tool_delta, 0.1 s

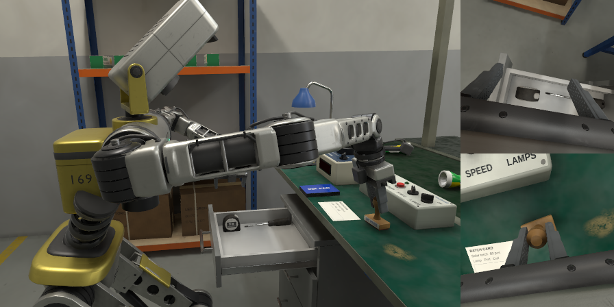R 368 341 776, 26 97 3, 12 0 -99, 26. L -12 467 1300, -7 82 57, 99 0 12, 101. Camera 1150, -1 25 97, 100 2 0

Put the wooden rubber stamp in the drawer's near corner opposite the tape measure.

R491480481501500496474 L500500500
